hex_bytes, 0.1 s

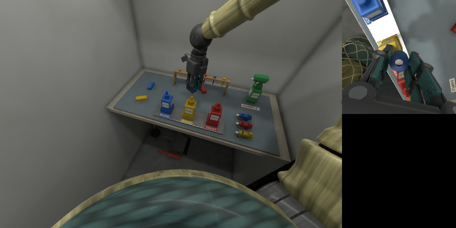R 116 421 543, 1 100 0, 86 -1 51, 34. Camera 644, 0 76 65, 100 0 0

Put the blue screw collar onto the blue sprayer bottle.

8F474A7E17F28035DCC04
